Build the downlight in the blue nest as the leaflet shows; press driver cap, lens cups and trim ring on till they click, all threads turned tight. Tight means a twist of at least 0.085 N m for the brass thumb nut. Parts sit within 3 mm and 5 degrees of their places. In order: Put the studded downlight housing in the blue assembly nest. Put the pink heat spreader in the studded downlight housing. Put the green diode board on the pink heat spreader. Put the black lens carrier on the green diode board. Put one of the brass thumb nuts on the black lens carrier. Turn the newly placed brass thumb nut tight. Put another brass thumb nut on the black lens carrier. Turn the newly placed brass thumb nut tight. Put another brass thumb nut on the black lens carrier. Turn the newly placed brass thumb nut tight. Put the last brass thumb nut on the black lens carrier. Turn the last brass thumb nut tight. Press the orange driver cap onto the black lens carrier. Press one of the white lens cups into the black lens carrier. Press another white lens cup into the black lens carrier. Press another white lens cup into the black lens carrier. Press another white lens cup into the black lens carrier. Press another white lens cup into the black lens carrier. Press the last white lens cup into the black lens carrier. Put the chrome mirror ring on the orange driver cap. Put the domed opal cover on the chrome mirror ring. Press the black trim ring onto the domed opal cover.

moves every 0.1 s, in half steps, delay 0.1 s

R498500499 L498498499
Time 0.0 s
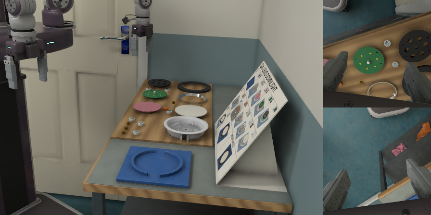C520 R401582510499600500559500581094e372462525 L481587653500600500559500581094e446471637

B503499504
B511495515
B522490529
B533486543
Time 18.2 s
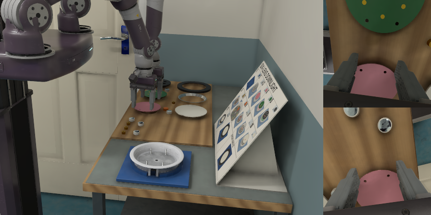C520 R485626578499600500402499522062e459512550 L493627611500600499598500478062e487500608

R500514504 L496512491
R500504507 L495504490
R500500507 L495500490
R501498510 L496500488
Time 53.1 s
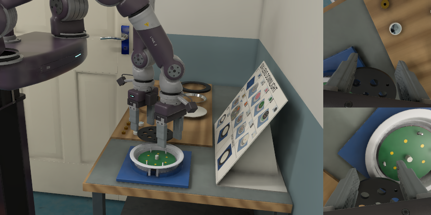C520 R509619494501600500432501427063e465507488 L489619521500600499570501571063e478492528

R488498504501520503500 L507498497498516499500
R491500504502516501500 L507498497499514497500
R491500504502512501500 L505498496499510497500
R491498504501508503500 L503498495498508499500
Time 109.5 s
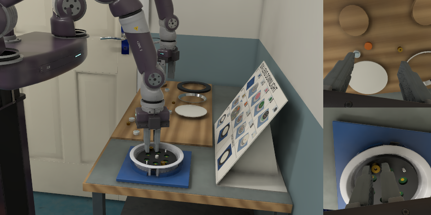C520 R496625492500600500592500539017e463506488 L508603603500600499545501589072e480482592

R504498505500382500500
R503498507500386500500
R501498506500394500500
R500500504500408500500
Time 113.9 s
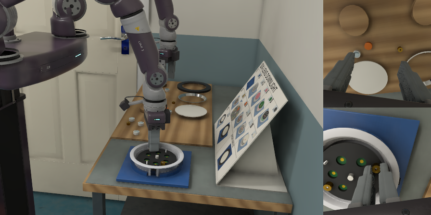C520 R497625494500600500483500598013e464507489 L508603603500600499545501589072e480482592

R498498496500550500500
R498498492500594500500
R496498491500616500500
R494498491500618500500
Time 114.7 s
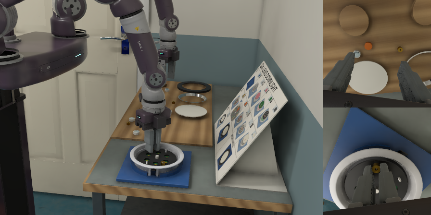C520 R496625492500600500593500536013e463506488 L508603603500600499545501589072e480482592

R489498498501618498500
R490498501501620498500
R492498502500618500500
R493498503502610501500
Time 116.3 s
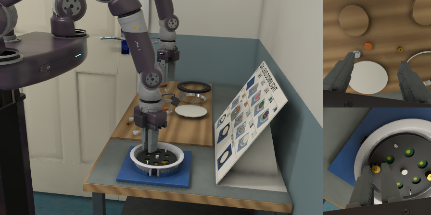C520 R494625492500600500583500444017e463505488 L508603603500600499545501589072e480482592

R505498496500382500500
R506498499500384500500
R506500499498386499500
R504500500498384499500
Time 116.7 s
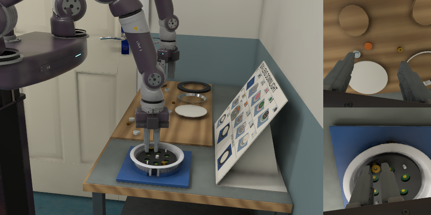C520 R496625492500600500596500529017e463506488 L508603603500600499545501589072e480482592

R505498503500384500500
R504498505500382500500
R501498506500384500500
R500498504500394500500
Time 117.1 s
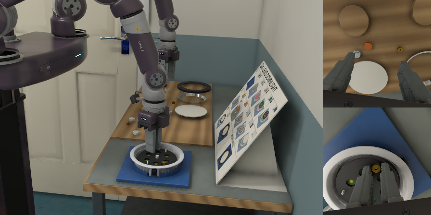C520 R497625493500600500539500592017e464506488 L508603603500600499545501589072e480482592

R500498504500408500500
R498498503500430500500
R496498502500454500490
R497498501500476500500
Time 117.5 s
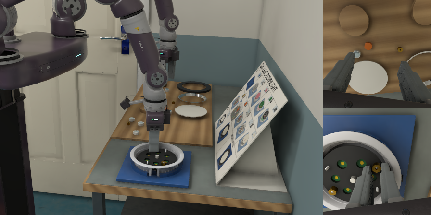C520 R497625494500600500486500599012e464507489 L508603603500600499545501589072e480482592

hold
hold
R498498499500508500500
R498498496500550500500
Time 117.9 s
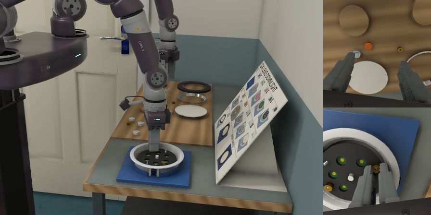C520 R497625494500600500485500599012e464507489 L508603603500600499545501589072e480482592

R497498493500594500500
R496498491500614500500
R494498491500620500500
R493498493500620500500
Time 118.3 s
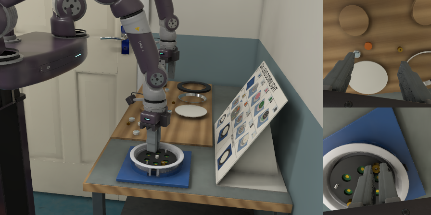C520 R497625493500600500560500580012e464506488 L508603603500600499545501589072e480482592

R492498495500618500500
R492498495500618500500
R490498496501618498500
R491498499501618498500
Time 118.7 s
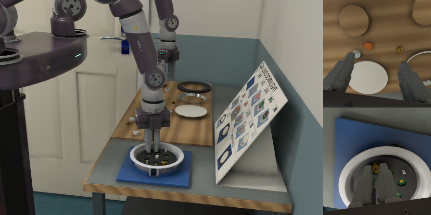C520 R495625492500600500600500504012e463506487 L508603603500600499545501589072e480482592

R490498501500620500500
R492498502500620500500
R492498502500610500510
R494498501500568500505
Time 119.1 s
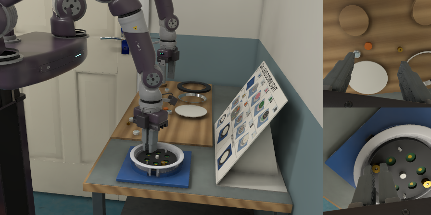C520 R494625492500600499567500425022e463505488 L508603603500600499545501589072e480482592

R497498501500516500500
R500498500501454498500
R502498497500406500500
R503498495500388500500
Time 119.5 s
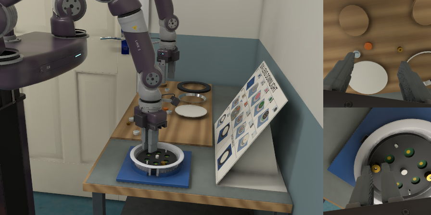C520 R494625492500600499583500445017e463505488 L508603603500600499545501589072e480482592

R505498496500384500500
R505500496500384500500
R506500499500384500500
R506498501500384500500
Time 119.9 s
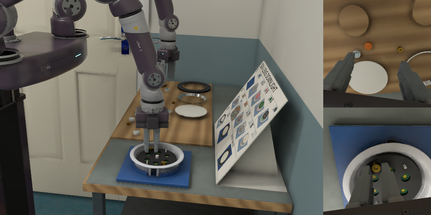C520 R496625492500600500596500529017e463506487 L508603603500600499545501589072e480482592

R505498503500384500500
R502498504500382500500
R501498506500384500500
R500498504500396500500
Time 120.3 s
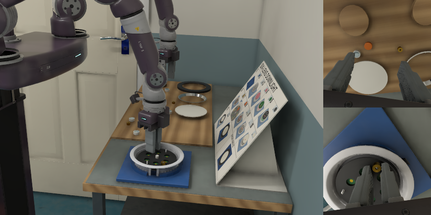C520 R497625493500600500539500592017e464506488 L508603603500600499545501589072e480482592

R500498504500410500500
R498498503500430500500
R496498502500452500490
R497498501500476500500
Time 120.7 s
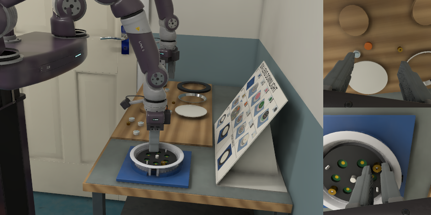C520 R497625494499600500486500599012e464507489 L508603603500600499545501589072e480482592

hold
hold
R498498499499508497500
R498498496501550498500
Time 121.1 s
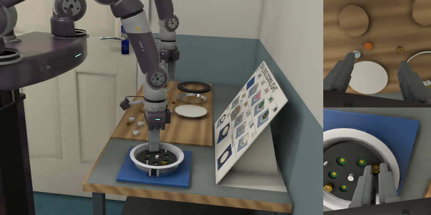C520 R497625494500600500485500599012e463506489 L508603603500600499545501589072e480482592

R497498493500594500500
R496498491500614500500
R494498491500618500500
R493498493500618500500
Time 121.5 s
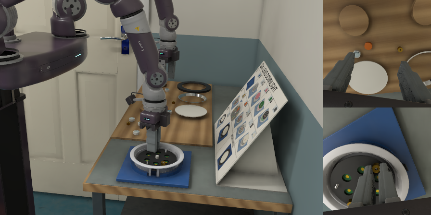C520 R497625492500600500559500581012e463506488 L508603603500600499545501589072e480482592

R492498495502620501500
R492498495503620499500
R490498496501618498500
R489498498500618500500
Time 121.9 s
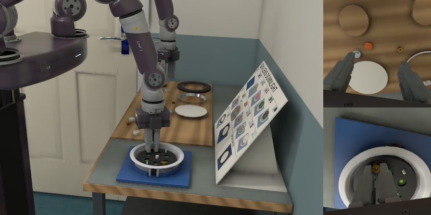C520 R495625492500600500600500503012e463506487 L508603603500600499545501589072e480482592

R490498501500618500500
R492498502500618500500
R493498503500610500500
R493498503500568500500
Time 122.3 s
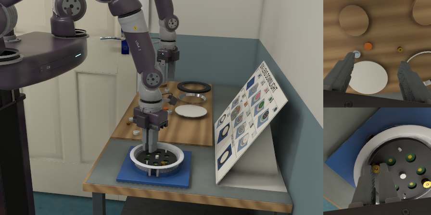C520 R494625492500600499567500425012e463505488 L508603603500600499545501589072e480482592

R496498500500524500500
hold
R498498499
R498498499501500498510
R498498499503500499505
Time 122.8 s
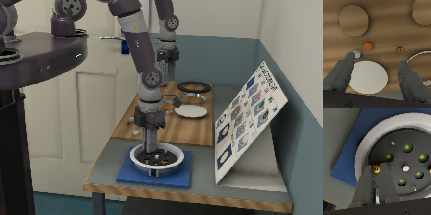C520 R494625492500600499558500419012e463505488 L508603603500600499545501589072e480482592

hold
R498498499500500500500
R498498499500492500500
R499498497500452500500
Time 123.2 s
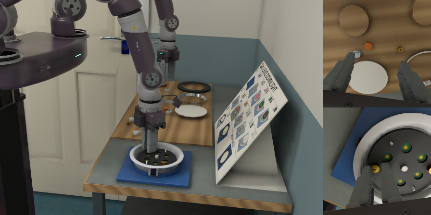C520 R494625492500600500559500419017e463505488 L508603603500600499545501589072e480482592

R501498494498408499500
R503498495498386499500
R505498496500382500500
R506500499500382500500
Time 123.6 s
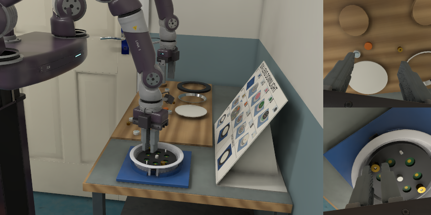C520 R495625492500600500597500474017e463505487 L508603603500600499545501589072e480482592

R507500500500384500500
R506498501500384500500
R503498502500384500500
R502498504500382500500
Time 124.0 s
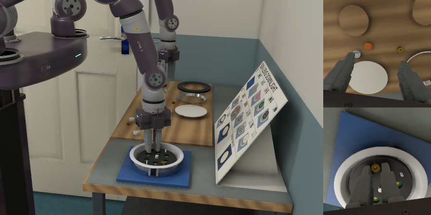C520 R496625492500600500582500558017e463506488 L508603603500600499545501589072e480482592

R501498506500386500500
R501498506500394500500
R500498504500408500500
R498498503500430500500
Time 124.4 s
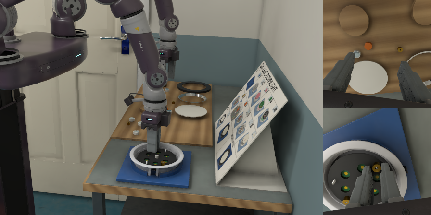C520 R497625493500600500513500599017e464507488 L508603603500600499545501589072e480482592

R496498502501452498490
R497498501501476498500
hold
hold
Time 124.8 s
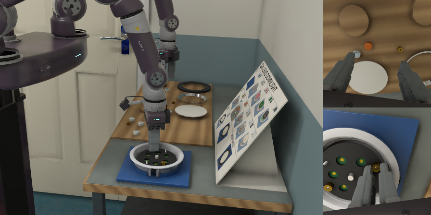C520 R497625494500600500483500599013e463506489 L508603603500600499545501589072e480482592

R498498499500508500500
R498498496500550500500
R497498493500594500500
R495498492500614500500
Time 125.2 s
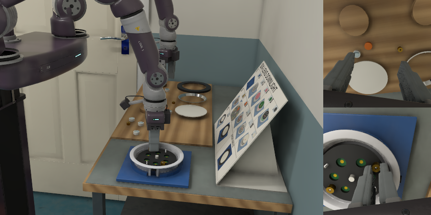C520 R497625493500600500509500600013e464506488 L508603603500600499545501589072e480482592

R494498491500618500500
R493498493500618500500
R493498493502620501500
R492498495503618499500
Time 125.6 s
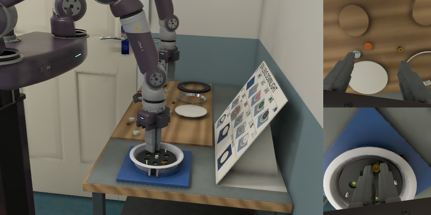C520 R496625492500600499583500556013e463506488 L508603603500600499545501589072e480482592

R490498496501620498500
R491498499500618500500
R490498501500618500500
R492498502500618500500
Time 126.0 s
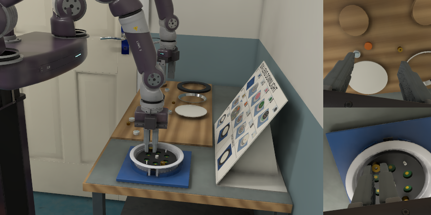C520 R495625492500600500595500470013e463505488 L508603603500600499545501589072e480482592

R493498503500612500510
R494498501500570500504
R496498500501522498500
hold
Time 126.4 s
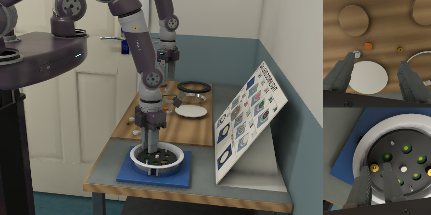C520 R494625492500600500559500419017e463505488 L508603603500600499545501589072e480482592

R498498499500492500500
R499498497500452500500
R503498495500408500500
R503500495500386500500
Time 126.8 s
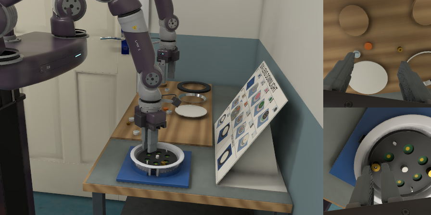C520 R494625492500600500576500435017e463505488 L508603603500600499545501589072e480482592

R505500496498382499500
R506498499498382499500
R506498501500384500500
R504498500500382500500
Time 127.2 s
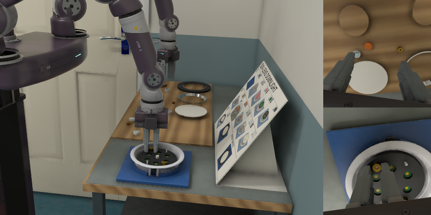C520 R496625492500600500598500518017e463506488 L508603603500600499545501589072e480482592

R503498502500384500500
R502498504500382500500
R501498506500384500500
R500498504500396500500
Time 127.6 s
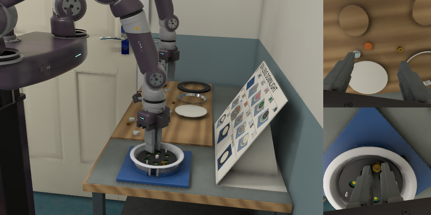C520 R497625493500600500549500587017e464506488 L508603603500600499545501589072e480482592

R500498504500408500500
R500498504500430500500
R499498502500452500490
R497498501500476500500
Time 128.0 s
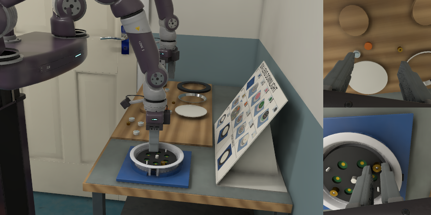C520 R497625494500600500490500599017e464507489 L508603603500600499545501589072e480482592

hold
hold
R497498498501508498500
R496498495501550498500
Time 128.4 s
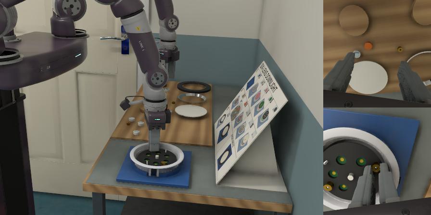C520 R497625494500600500483500599013e464506489 L508603603500600499545501589072e480482592

R497498493500596500500
R495500492502614501500
R494500491502616501500
R493498493500620500500
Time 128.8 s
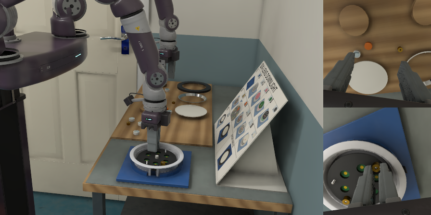C520 R497625493500600500551500586013e464506488 L508603603500600499545501589072e480482592

R493498493500618500500
R492498495500620500500
R490498496501614498500
R492498497501586498500
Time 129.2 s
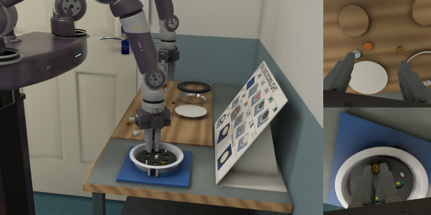C520 R495625492500600500599500515012e463506487 L508603603500600499545501589072e480482592

R494498499500558500500
R496498500500544500500
R496498500500540500500
R498498499500488500500
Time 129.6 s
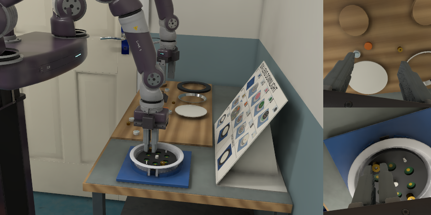C520 R495625492500600500596500472012e463505488 L508603603500600499545501589072e480482592

hold
hold
hold
hold
R500498500501500498510
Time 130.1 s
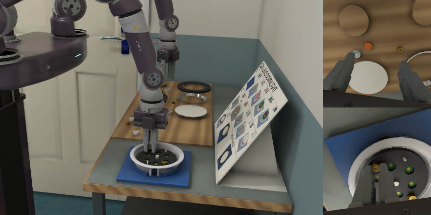C520 R495625492500600500598500480012e463506488 L508603603500600499545501589072e480482592

R502498501501498498505
R503498499501492498500
R500500500500478500500
R501500498500440500500
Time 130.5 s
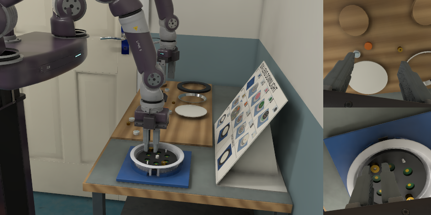C520 R495625492500600500599500488017e463506487 L508603603500600499545501589072e480482592

R503498499500406500500
R504498500500398500500
R503498502500408500500
R502498501500430500500
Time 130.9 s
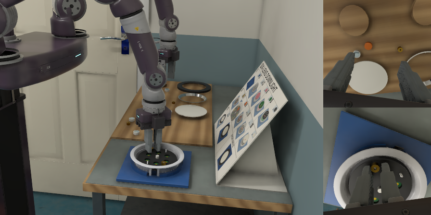C520 R497625492500600500584500555017e464506487 L508603603500600499545501589072e480482592

R500498500500454500490
R498498499500476500500
hold
hold
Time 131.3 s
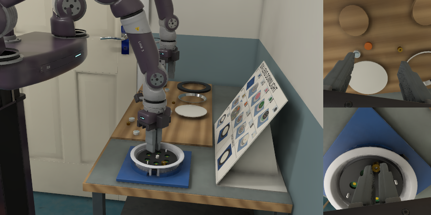C520 R497625492500600500570500572012e464506488 L508603603500600499545501589072e480482592

R498498499501504498500
R497498498501522498500
R495500497500542500500
R495500497500552500500
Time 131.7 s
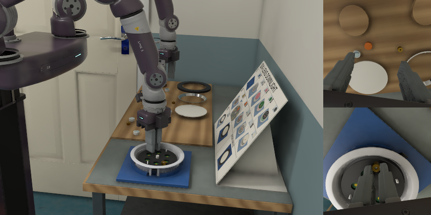C520 R497625492500600500580500560012e464506487 L508603603500600499545501589072e480482592

R495500497500552500500
R495500497500554500500
R498498499500490500500
hold
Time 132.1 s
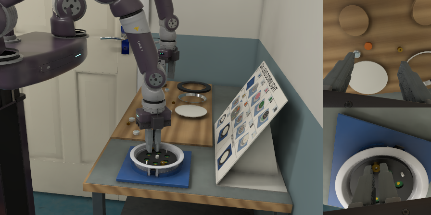C520 R496625492500600500591500542012e464506487 L508603603500600499545501589072e480482592

hold
hold
hold
R500498500501498498510 L500498514
R500498500501498498505 L503498530
